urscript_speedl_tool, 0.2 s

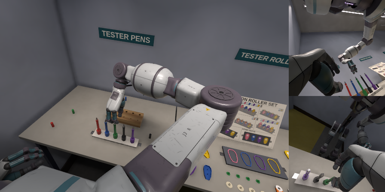R -99 561 536, 3 100 9, -45 10 -89, 25, tips 21 36 153, 34 81 154, 9 81 154. L -418 632 324, 73 26 63, -20 96 -17, 30, tips 22 -33 154, 30 -83 155, 6 -84 154. Base. Camera 1598, 5 60 80, 100 -8 0

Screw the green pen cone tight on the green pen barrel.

speedl(in_tool([-0.034, 0.004, -0.004, 0.01, -0.19, -1.82]), a=5) # right
rq_move(201) # right
set_thumb([0.000, 0.000, 0.000]) # right
set_index([0.000, 0.000, 0.000]) # right
set_middle([0.000, 0.000, 0.000]) # right
speedl(in_tool([0.000, 0.000, 0.000, 0.00, 0.00, 0.00]), a=5) # left
rq_move(191) # left
set_thumb([0.000, 0.000, 0.000]) # left
set_index([0.000, 0.000, 0.000]) # left
set_middle([0.000, 0.000, 0.000]) # left
set_base([0.000, 0.000, 0.00])
